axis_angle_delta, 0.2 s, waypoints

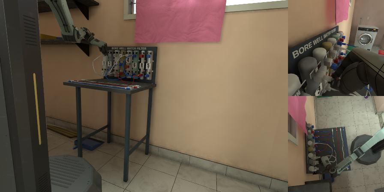R 813 81 972, 52 -17 -84, -18 -98 9, 0, tips 18 47 148, 22 67 152, 8 54 76, -13 51 68. Base. Camera -566 -647 887, 95 23 -20, 24 -97 5

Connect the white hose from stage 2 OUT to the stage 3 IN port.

position: -0.2 0.0 0.1; rotation: -0.09 0.00 1.00 0.2; gripper: 0.0; thumb: 0.4 2.6 -1.1; index: 0.5 -3.1 -1.4; middle: 0.0 0.0 0.2; ring: 0.0 0.0 0.2
